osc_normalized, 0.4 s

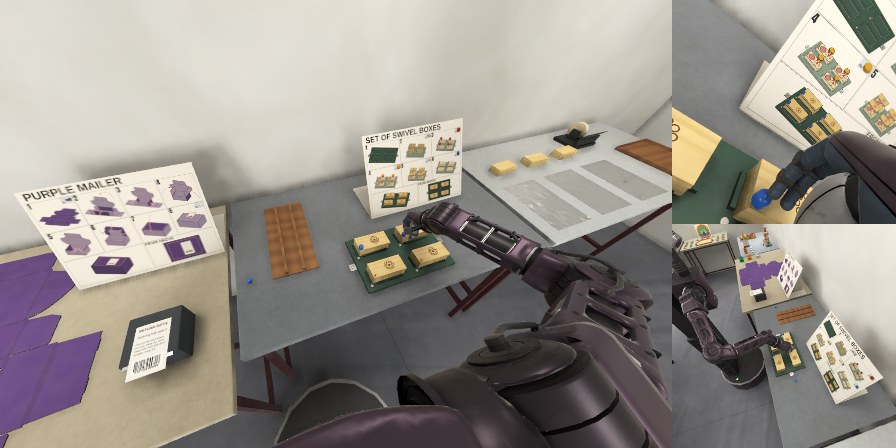R 472 -403 76, 0 0 -100, 97 -25 0, 19, tips 12 24 104, 19 55 105, 5 56 105, -8 34 56, -18 33 50. Base. Camera 124 -29 645, 62 -22 -75, -33 -94 0

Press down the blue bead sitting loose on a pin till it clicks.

[-0.004, 0.006, -0.084, 0.000, 0.000, 0.000, 0.51, 0.000, 0.000, 0.000, 0.000, 0.000, 0.000, 0.000, 0.000, 0.000, 0.000, 0.000, 0.000, 0.000, 0.000, 0.000, 0.000, 0.000, 0.000]
